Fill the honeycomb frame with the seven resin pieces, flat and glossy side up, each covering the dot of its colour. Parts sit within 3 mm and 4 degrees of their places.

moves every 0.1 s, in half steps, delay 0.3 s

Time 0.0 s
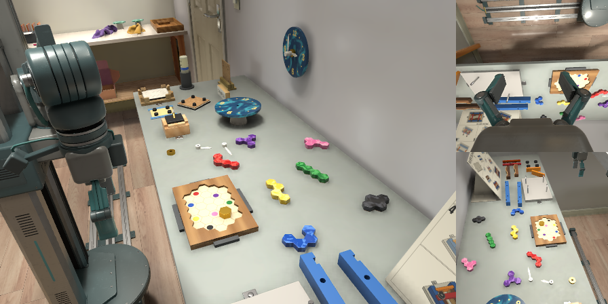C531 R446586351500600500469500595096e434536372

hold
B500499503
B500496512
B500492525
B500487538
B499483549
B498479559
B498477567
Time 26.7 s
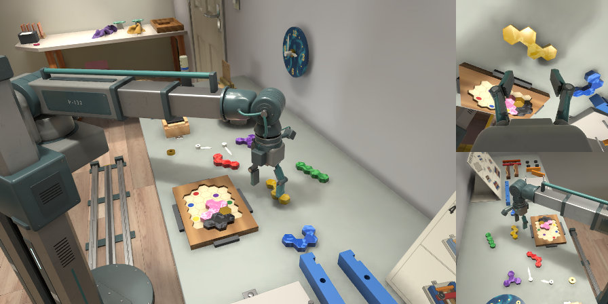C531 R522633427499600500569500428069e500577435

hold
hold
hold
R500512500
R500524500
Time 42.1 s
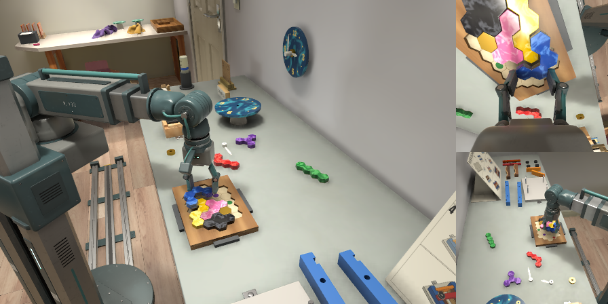C531 R475633429500600500402500522056e452577440

R500512500
R500512500
R500514500
R500514500500498500500
R500512500
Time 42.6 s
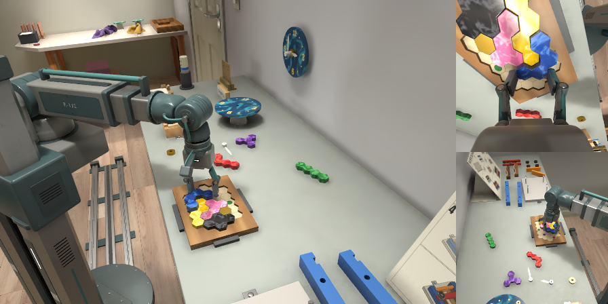C531 R475636429500600500402500522056e452579440

R500508500
hold
hold
hold
R500502500500500500510
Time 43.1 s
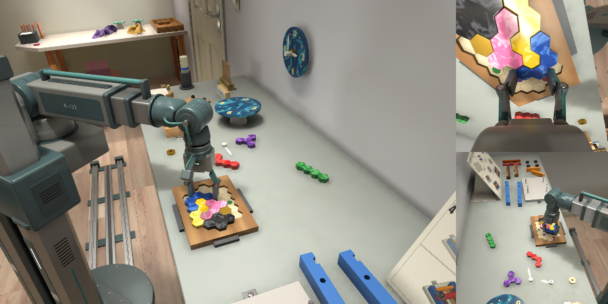C531 R475638429500600500402500521056e452581440

R500500500500500500507
hold
R500500500
hold
hold
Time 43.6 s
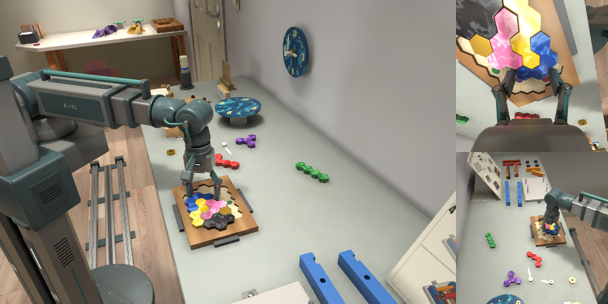C531 R475638429500600500402500521066e452581440

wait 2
R500494500
R500486500
R504472503
R509462506500498500479
R532464514500490500500
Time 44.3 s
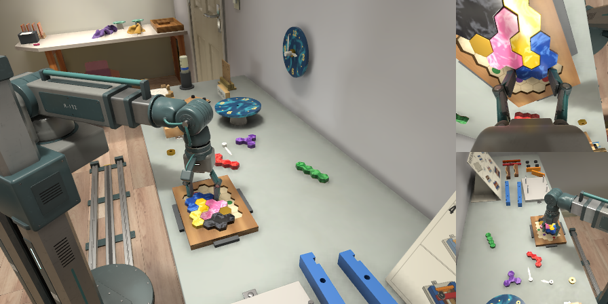C531 R475638429500600500402500521063e452581440

R557474524500482500500
R589486536500470500500
R613494549500464500500
R630498556500458500500
R638498559500456500500
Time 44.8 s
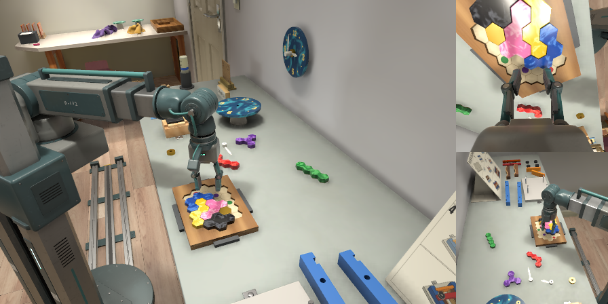C531 R482632432500600500401500513042e459576442

R640500560500454500500
R640500560500454500500
R639500562500454500500
R639500562500456498500
R639500562502456498500
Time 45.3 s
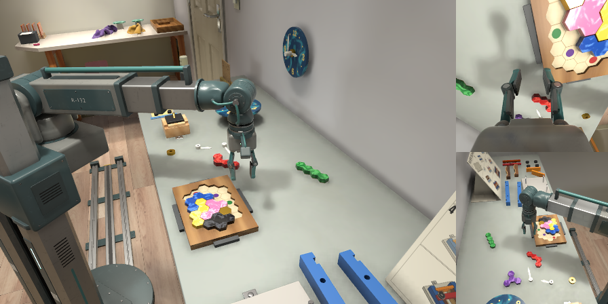C531 R508631443500600500401499484042e484575450

R640500560502456498500
R636500559500456500500
R628502556500458500500
R607506548500464500500
R581510535500472498500
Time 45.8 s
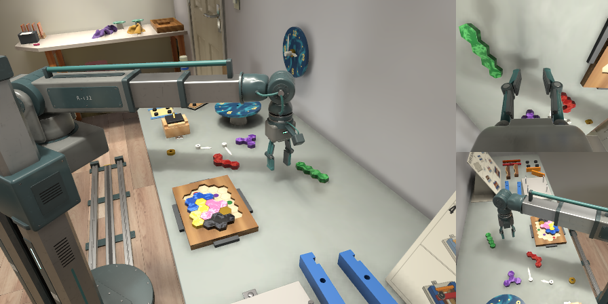C531 R535631455500600500410500456042e510575459

R551512521
R526510513
R511508506
hold
hold
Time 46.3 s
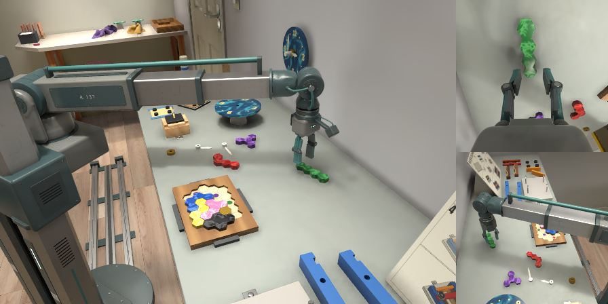C531 R550633462500600500420500440042e525577465

hold
hold
R500512500
R500522500
R500532500
R500534500
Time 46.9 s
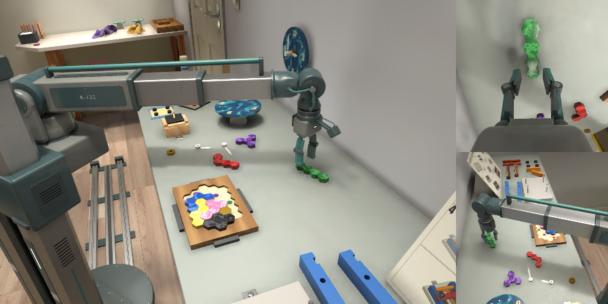C531 R551634462500600500420500440042e526577465

R500528500
R498520500
hold
hold
hold
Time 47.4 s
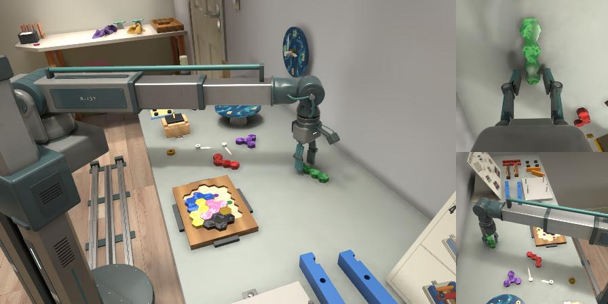C531 R551639462500600500420500440042e526582465

R500500500500500500460
R502500500500500500460
R502500500500500500460
hold
R500500500
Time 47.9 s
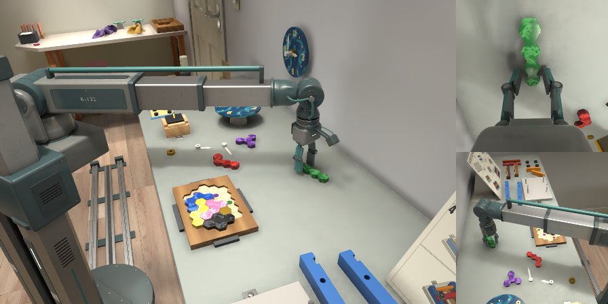C531 R551640462500600500420500440039e526583465

hold
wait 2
R500494500
R500484500
R496466497
R491450494
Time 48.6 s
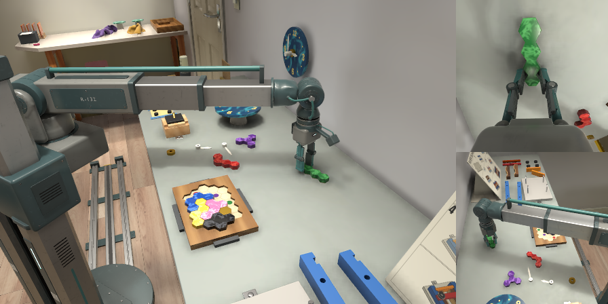C531 R551640462500600500420500440029e526583465

R471446482500504502500
R448454470500508500500
R419468455500514500500
R397484441500516500500
R382494432500518500500
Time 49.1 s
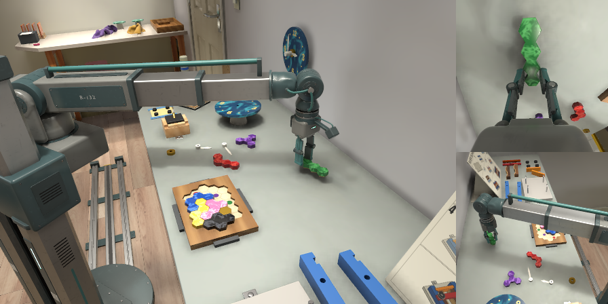C531 R548632460500600500419500442029e523575463

R375498427500520500500
R371500426500520500500
R371500426500520502500
R371500426500520502500
R371500426500520502500
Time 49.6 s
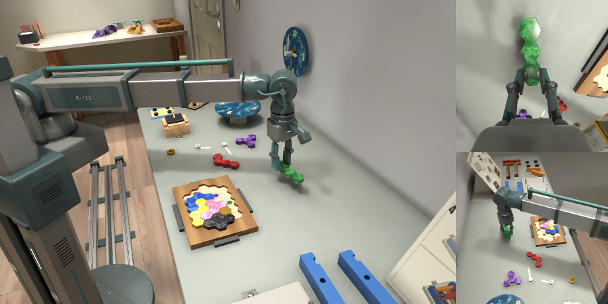C531 R528630449501600500413501450029e506574455

R375500429500520500500
R380500432500520500500
R402506444500516500500
R426512458500512502500
R454514475
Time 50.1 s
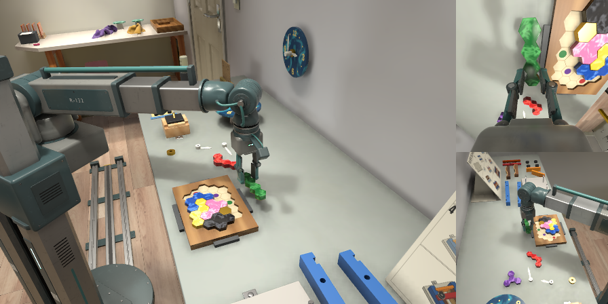C531 R501630433501600501407501464029e477574441

R476514487498504502500
hold
hold
hold
hold
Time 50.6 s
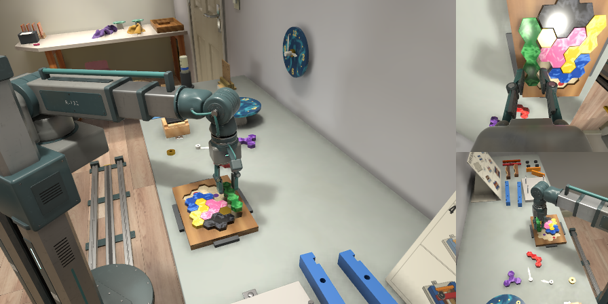C531 R491632428500600500405500469029e469576437

hold
R500504500
R500508500
R500512500
R500512500
R498512500
R498512500
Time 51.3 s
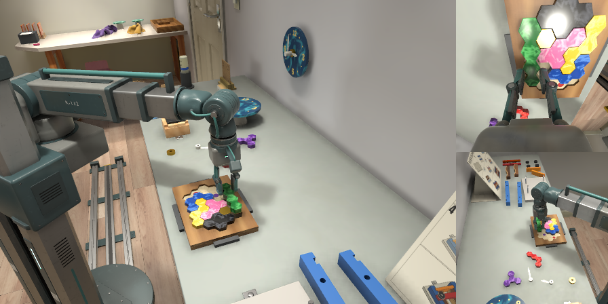C531 R491633428500600500405500469029e468576437

R500514500
R500514500
R500514500
R500512500
hold
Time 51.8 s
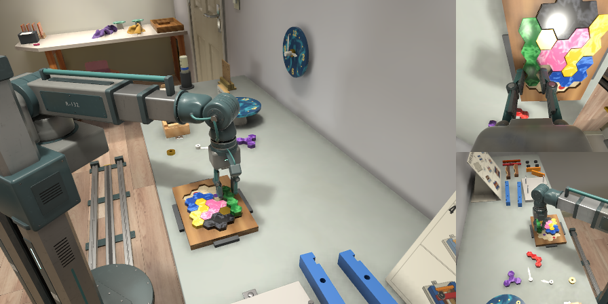C531 R491635428500600500405500469029e468579437

hold
R500502500
hold
hold
R500500500500500500510
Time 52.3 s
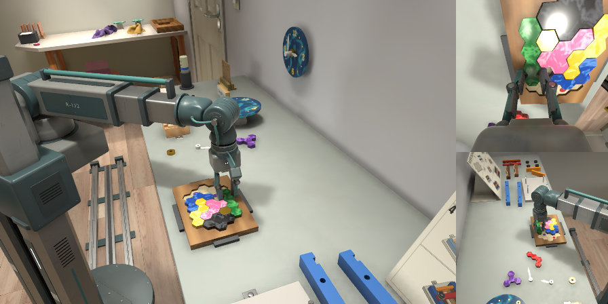C531 R491637428500600500405500469029e468580437

R500500500500500500507
hold
hold
hold
hold
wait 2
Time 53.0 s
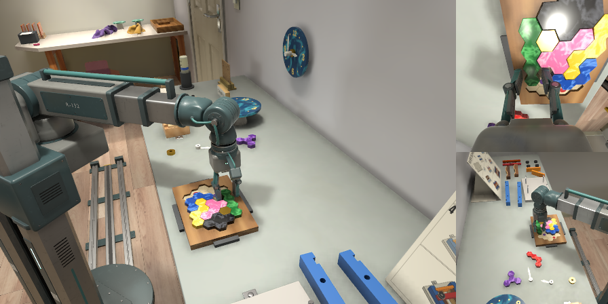C531 R491637428500600500405500469036e468580437

R500494500
R500486500
R501474504
R502466511500502500504
R508468532500504500500
R514476557500508500500
R522488589500512500500
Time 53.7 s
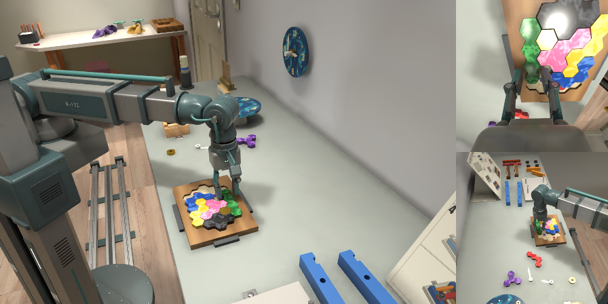C531 R491634428500600500405500469036e468578438

R530496615500516500500
R535498632500518500500
R538500639502520500500
R537500643502520500500
R537500643502520498500
